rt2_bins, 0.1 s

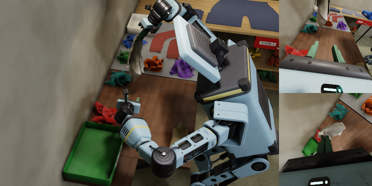R 525 -147 414, 48 0 -88, -57 -76 -31, 2. L 517 77 192, 0 -93 -36, -100 2 -6, 45. Base. Camera 260 1348 1387, 13 -74 -67, -98 -20 3

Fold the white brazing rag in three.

0 128 128 128 131 129 124 255 129 126 128 125 131 128 151 128 128 128
